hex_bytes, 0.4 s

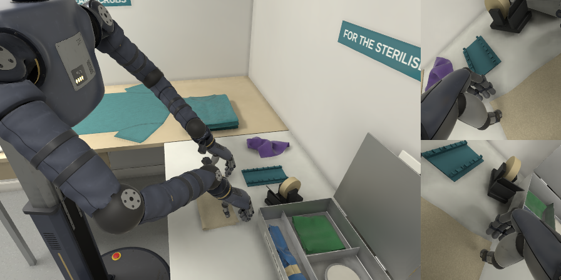R 73 728 641, -7 100 2, 97 7 25, 29, tips 15 25 125, 21 69 125, 4 69 125, -13 70 121, -28 72 109. L 35 729 847, -6 100 -5, -100 -6 -7, 31, tips 15 -23 124, 21 -70 126, 4 -70 126, -13 -71 121, -27 -73 109. Base. Camera 1611, -1 56 83, 100 1 0

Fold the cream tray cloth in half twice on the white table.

7D377A7267B57C76C99008007E780080081A80080082080080081A80080081A8007AF85F72D84F7D381C8F68008117FB8007ED7FB8007ED8008007ED8008007ED800800800800
